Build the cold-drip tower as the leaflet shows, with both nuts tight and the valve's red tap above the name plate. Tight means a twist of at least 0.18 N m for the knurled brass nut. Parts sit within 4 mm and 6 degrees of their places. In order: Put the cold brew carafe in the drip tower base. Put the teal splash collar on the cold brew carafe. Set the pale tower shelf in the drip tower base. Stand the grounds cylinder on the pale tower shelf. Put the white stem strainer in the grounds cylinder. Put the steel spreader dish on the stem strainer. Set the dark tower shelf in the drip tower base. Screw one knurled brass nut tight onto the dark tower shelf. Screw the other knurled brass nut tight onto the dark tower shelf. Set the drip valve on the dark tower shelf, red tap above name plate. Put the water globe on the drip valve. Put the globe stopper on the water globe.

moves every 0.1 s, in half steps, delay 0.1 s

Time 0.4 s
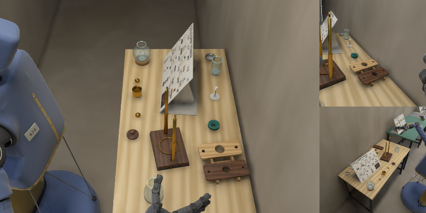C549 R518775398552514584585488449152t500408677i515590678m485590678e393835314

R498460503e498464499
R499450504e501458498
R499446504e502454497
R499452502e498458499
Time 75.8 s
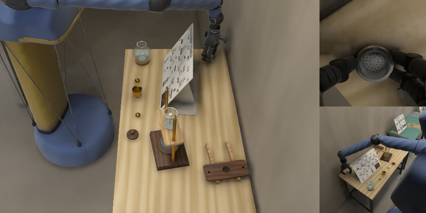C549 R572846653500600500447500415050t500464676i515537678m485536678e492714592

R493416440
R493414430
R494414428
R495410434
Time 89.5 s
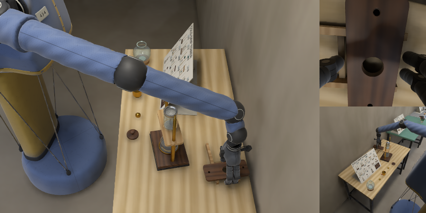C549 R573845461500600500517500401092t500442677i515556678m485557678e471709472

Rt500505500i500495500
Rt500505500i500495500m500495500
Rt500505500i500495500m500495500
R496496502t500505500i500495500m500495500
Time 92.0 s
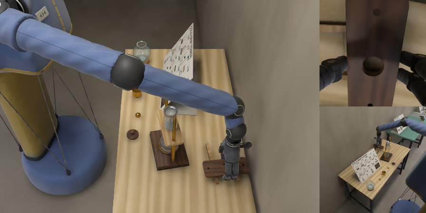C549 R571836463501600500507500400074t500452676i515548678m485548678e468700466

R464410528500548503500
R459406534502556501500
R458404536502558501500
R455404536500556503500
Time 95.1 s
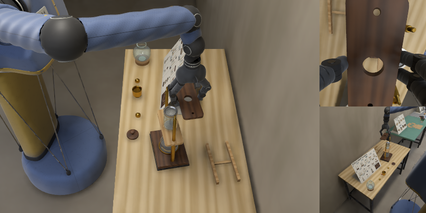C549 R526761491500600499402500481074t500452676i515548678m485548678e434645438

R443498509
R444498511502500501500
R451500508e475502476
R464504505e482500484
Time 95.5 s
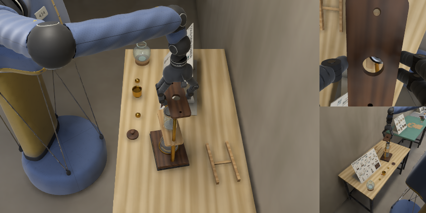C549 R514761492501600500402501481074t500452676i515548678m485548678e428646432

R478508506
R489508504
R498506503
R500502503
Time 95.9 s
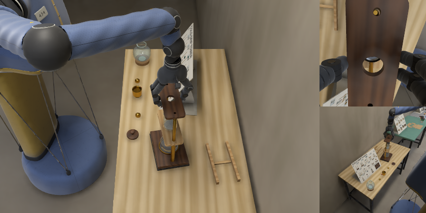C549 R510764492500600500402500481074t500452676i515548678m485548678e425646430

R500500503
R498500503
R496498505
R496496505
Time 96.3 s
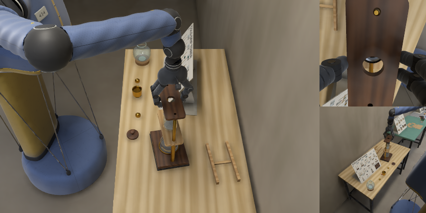C549 R510765492500600500402500481074t500452676i515548678m485548678e426647430

R495496504
R494498501
R497498500
hold
R500498500
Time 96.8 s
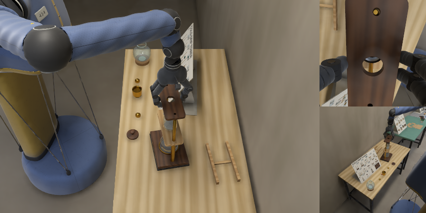C549 R510765493500600500402500481074t500452677i515548678m485548678e426647430

R499500502
hold
R498500503
R498502503
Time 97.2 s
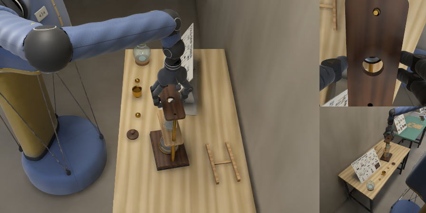C549 R510765492500600500402500481074t500452677i515548678m485548678e426647430

hold
hold
R498496503
hold
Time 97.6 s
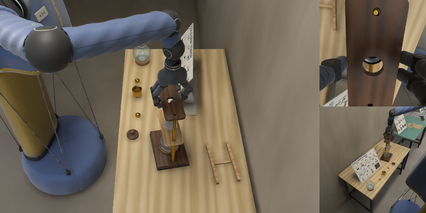C549 R510766492500600500402500481074t500452677i515548678m485548678e426647430

R498498503
R498506503
R498514503
R498516503
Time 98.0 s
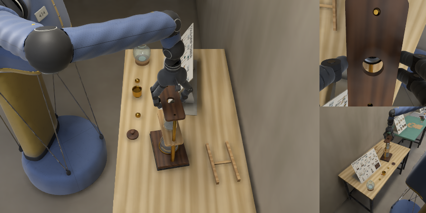C549 R510767492500600500402500481074t500452677i515548678m485548678e426648430

R498514503
R498508503
hold
hold
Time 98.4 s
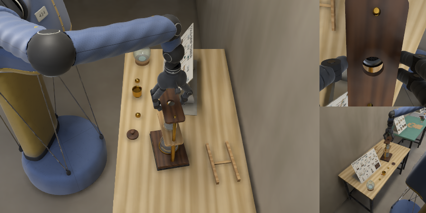C549 R510770493500600500402500481074t500452677i515548678m485548678e427650430

Rt500520496i500484498m500484498
Rt500507500i500495500m500495500
Rt500499500i500501500m500501500
Rt500498500i500502500m500502500
Rt500497500i500503500m500503500
Rt500497500i500504500m500504500
Rt500494500i500506500m500506500
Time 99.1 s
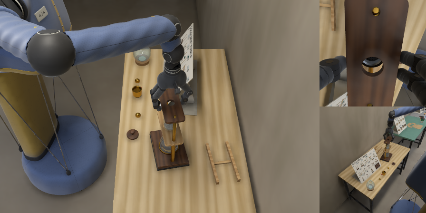C549 R510770493500600500402500481079t500448677i515550678m485550678e427650430

Rt500495500i500504500m500504500
Rt500497500
hold
hold
hold
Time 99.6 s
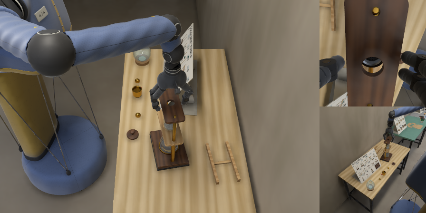C549 R510770493500600500402500481089t500443677i515555678m485555678e427650430

hold
R493474510500498497500
R484454521499496492500t500504500i500496500m500496500
R468448543496490485500t500512500i500488500m500488500e473472492
R448456566494484478500t500512500e470470493
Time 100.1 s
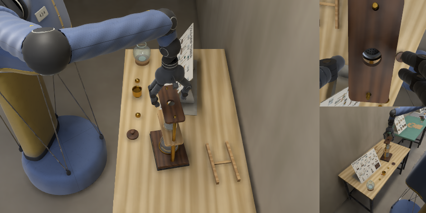C549 R508764495505600499402504479086t500445677i515553678m485553678e425648429

R438470579493484472500t500512500i500488500m500488500e474480491
R436494582494484471500t500512500i500488500m500488500e485492494
R439526577495480476500t500512500i500488500m500488500e506508499
R446552572498476483500t500503500i500498500m500498500e525524506
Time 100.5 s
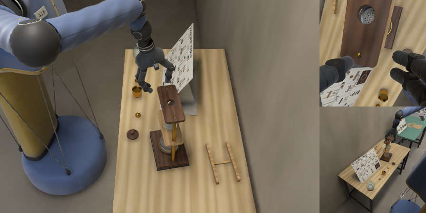C549 R495761512526597496409523465056t500460677i515538678m485538678e420642428

R457574563498472493500t500510497i500492498m500491498
R466586555494468501500t500502499i500498499m500498499
R471592551494466505500t500511497i500491498m500490498e556556519
R474592548494466508500t500500502i500499501m500499501e554558521
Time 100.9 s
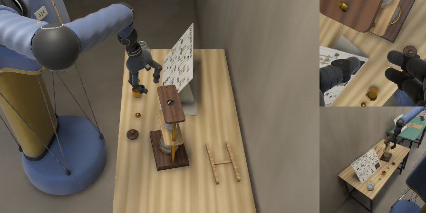C549 R486781527529596499422523442040t500469675i515531677m485531677e434651435

R473594542496466509500t500504500i500497500m500496500e550562520
R473594540497468510500t500496502i500502501m500502501e547566521
R471596536498470513500e546570522
R469596534496470515500t500497501
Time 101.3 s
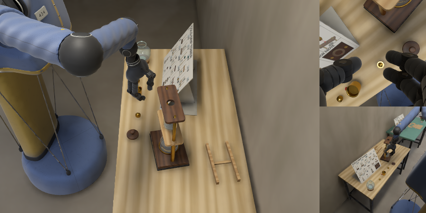C549 R480803535521598502437515424038t500469676i515530678m485529678e446664442

R472598531497472518500
R471598528497474520500
R472596524496476519500e541568536
R476592522496480515500e539566542
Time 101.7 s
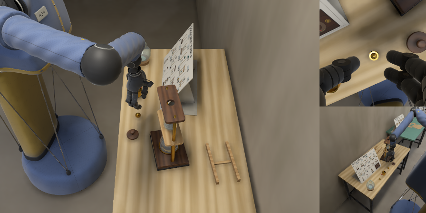C549 R475822541508600502450505413040t500468677i515531678m485530678e454677447

R482572517497486510500e527556528
R487548510498492506500e515540514
R492524507e506520505
R498506503500500500500
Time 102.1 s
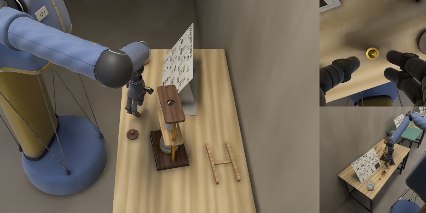C549 R471837543500600500459500409040t500468677i515531678m485530678e461688455

R499498502
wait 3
R500498500
hold
hold
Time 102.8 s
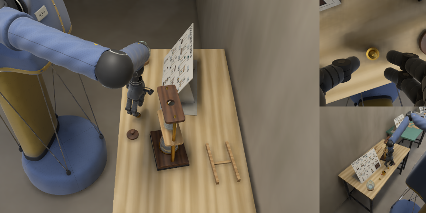C549 R471838543500600500458500409040t500468677i515531678m485530678e462689455

hold
R502520504e496542489
R505544506t500505500i500497500m500496500
R502552504i500496500m500495500e497568490
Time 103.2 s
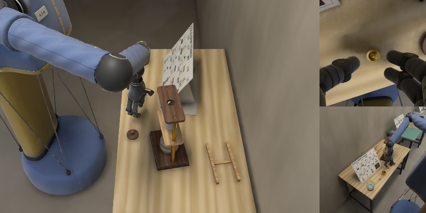C549 R472843544500600500458500409039t500469677i515530678m485530678e462696455

R502540504t500505500e496552492
R496524502t500505500i500496500m500495500
Rt500505500i500496500m500495500
Rt500505500i500496500
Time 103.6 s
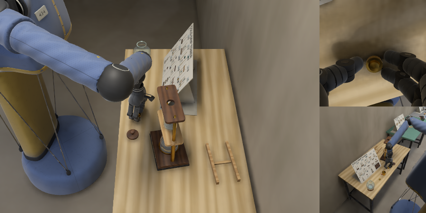C549 R472849544500600500458500409028t500474677i515526678m485524678e461702454

Rt500505500i500496500m500495500
Rt500505500i500496500m500495500
Rt500505500i500496500m500495500
Rt500500499i500496501m500501500
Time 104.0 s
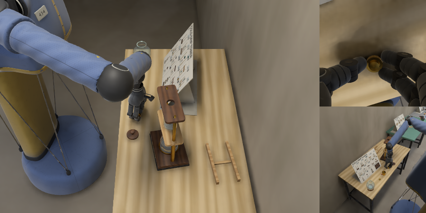C549 R472849544500600500458500409019t500479677i515521678m485520679e461702454

Rt500499499i500496500
Ri500496500
Ri500495500
Rt500503499i500498499m500497499
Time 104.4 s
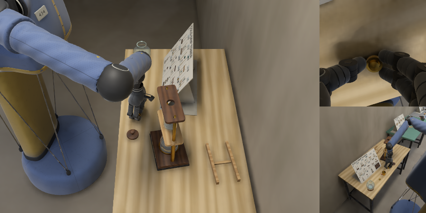C549 R472849544500600500458500409019t500478676i515517678m485521678e461702454

Rt500507498i500496498m500494498
Ri500498498
Ri500497499
Rt500506498i500496499m500495499
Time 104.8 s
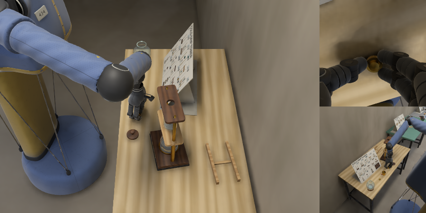C549 R472849544500600500458500409016t500480676i515517677m485520678e461702454

Rt500507497i500494498m500494498
hold
Rt500508497m500494498
Rt500507498i500494498
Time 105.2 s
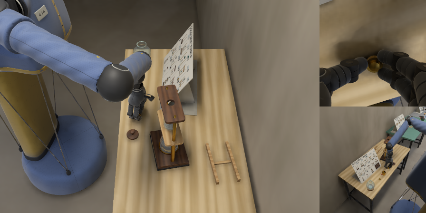C549 R472849544500600500458500409015t500481676i515516677m485519678e461702454

hold
hold
R498470493
R496442482500498500500
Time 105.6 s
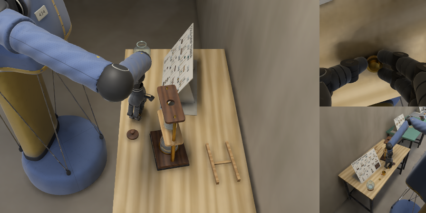C549 R472847543500600500458500409015t500481676i515516677m485519678e461701453

R492422464t500508497m500493498
R487414448500498500500t500509497i500493498m500492498
R487412438499496502500t500511496i500492497m500491497e444430435
R488414433499494502500e437428435
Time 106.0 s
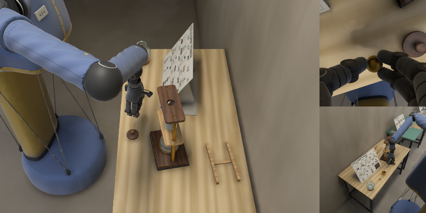C549 R470831534501600500460501408014t500481676i515516678m485519678e454691445

R489416432499494502500i500492497e431434435
R493414432499494502500e425438433
R501414433499490502500e425442441
R511414436499486502500e427442450
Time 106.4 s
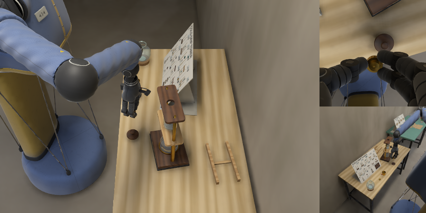C549 R469810516501600500466501406014t500481676i515516677m485519678e435672427

R528414443499480502500e438446463
R541414448499474502500e448450473
R546414449499472502500e453452479
R543414447499470502500e453452482
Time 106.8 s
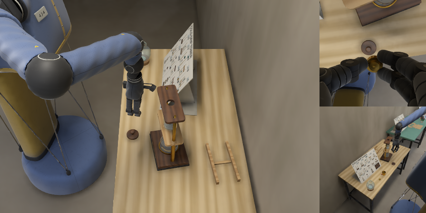C549 R475794505500600501481501402014t500481676i515516677m485519678e425663422

R537414445500470500500e450456483
R531412443498470499500e450462483
R532414441498470499500e456462489
R539418442499472502500
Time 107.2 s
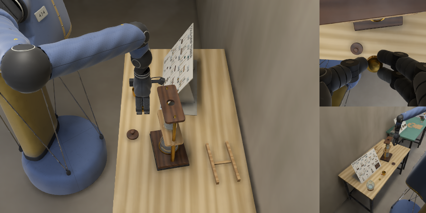C549 R483775492501600501504501400014t500481676i515516677m485519678e413653418

R554426445499478502500
R567438448498484499500
R579452455498492499500e519480522
R584468461
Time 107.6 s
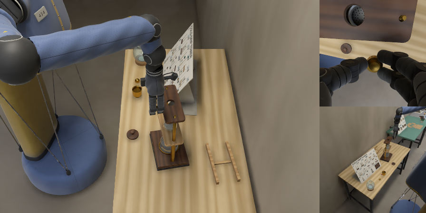C549 R496760479500600501519501402014t500481676i515516677m485519678e409646418

R570488473497498500500
R546502482
R520504493
Rt500509497i500493498m500493498
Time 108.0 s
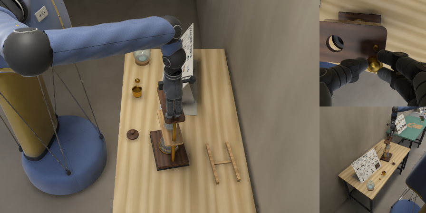C549 R510759473499600500520501402014t500481676i515516677m485519678e416644424

Rt500508497i500494498m500494498
R498496503t500507497i500495498
hold
hold
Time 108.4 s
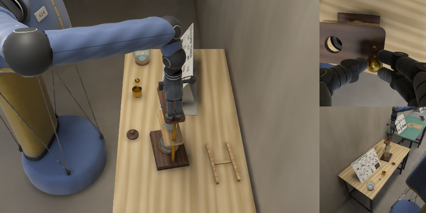C549 R510759473500600500520500402014t500481676i515516678m485519678e416644424

R499498504
hold
hold
hold
R511498506
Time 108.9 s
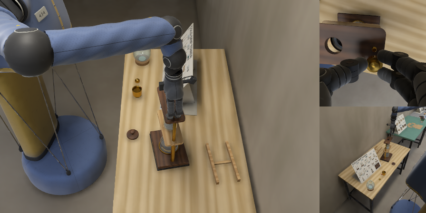C549 R510759473500600500520500402014t500481676i515516677m485519678e416644424

R523500510
R520506510
R511510506
R502508501
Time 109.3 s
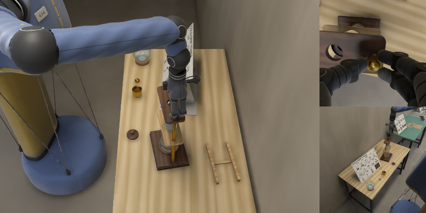C549 R514760474499600500520500402014t500481676i515516677m485519678e420645426

R499504502500502497500
R498502503500510497500
R498500503500518500500
R499500504500522500500
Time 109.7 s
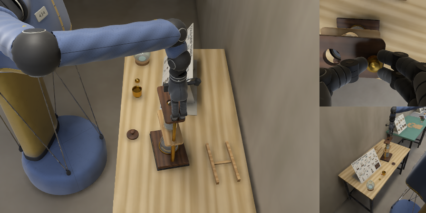C549 R514762474500600500515500401014t500481676i515516677m485519678e420647426

R499500504500524500500e504506501
R496500502500524500500
R497498500500522500500
R499500502500522500500
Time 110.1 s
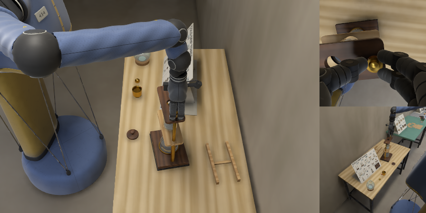C549 R514763474500600500499500400014t500481676i515516677m485519678e420647425

R500500503500520500500
R499502504500512500500
R498500503
hold
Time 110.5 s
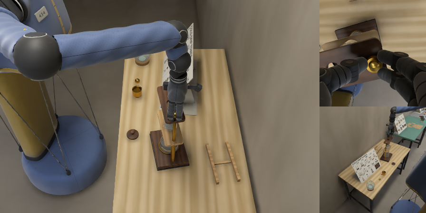C549 R514764474500600500485500401014t500481676i515516677m485519678e420649425

R499496504
hold
hold
R500496503500540500500t500509497i500493498m500492497
R502496501499582502500t500511496i500492497m500491497e505520494
